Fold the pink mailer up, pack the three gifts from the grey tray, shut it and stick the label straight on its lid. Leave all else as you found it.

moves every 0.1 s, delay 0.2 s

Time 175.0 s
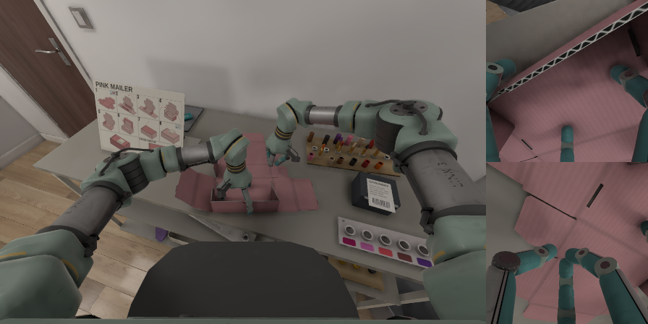C549 R530642372486599501401486499008t500478647i507502647m493503647e580558321 L498649337507599490400507502118t500565647i565466644m446470647e429589316 E500549

Rt500505500
Rt500505500
Rt500505500
R502500500499500502500t500498500i508506499m493506499
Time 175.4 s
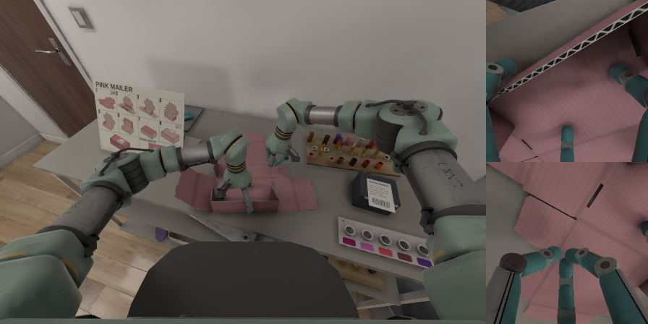C549 R530642371486599501401486499004t500484647i507502647m493503647e580558321 L498649337507599490400507502118t500565647i565466644m446470647e429589316 E500549

R509499499499500509500t500488500i515510499m485510499
R517499498499500516500t500482500i519512500m481512500
R522498498500500521500
R524499498500500522500t500493500
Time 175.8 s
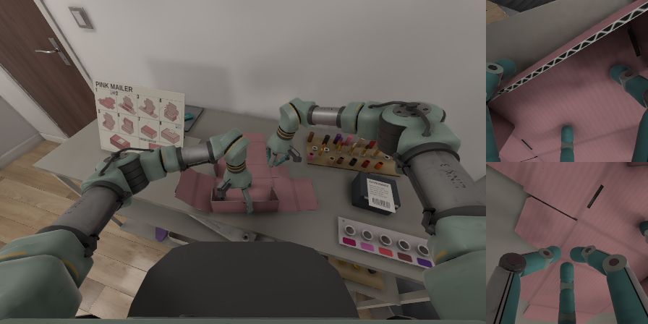C549 R531642371481598501402481499020t500480647i515508646m485508646e582559320 L498649337507599490400507502118t500565647i565466644m446469647e430589316 E500549

R523498498500500522500
R523499498499500522500
R523499498499500522500
R522499498499499522500
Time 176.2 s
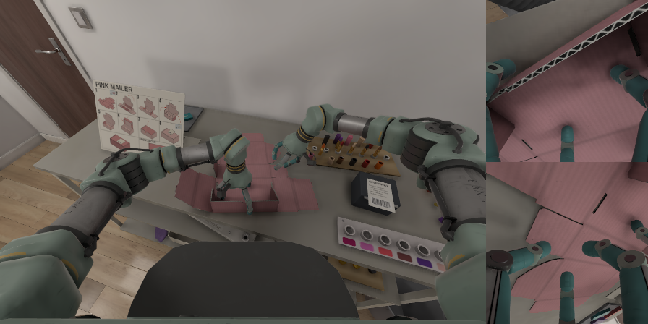C549 R538641371457590501410457499044t500470647i526515647m474515647e596565314 L498649337507599490400507502118t500565647i565466645m446470647e429589316 E500549

R521500498500499522500
R519502498500500522500
R517509498500500519500
R512514499500500514500
